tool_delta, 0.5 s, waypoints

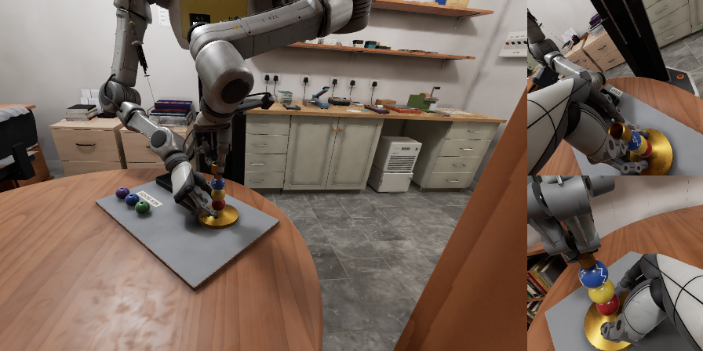R -103 349 527, 75 66 -4, -8 3 -100, 27, tips 14 20 134, 17 80 136, 7 47 78, -11 44 70. L -98 230 527, 1 100 0, 49 -1 -87, 21, tips 15 -30 134, 26 -68 135, 7 -66 134, -11 -46 61. Base. Camera 392, 3 43 90, 100 -6 0

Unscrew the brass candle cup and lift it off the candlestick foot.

R495499504500499500498t500501500i500499500m500500500r500500500 L500501501501500396485t502480495i499508498m500504499r500499499 B500500500
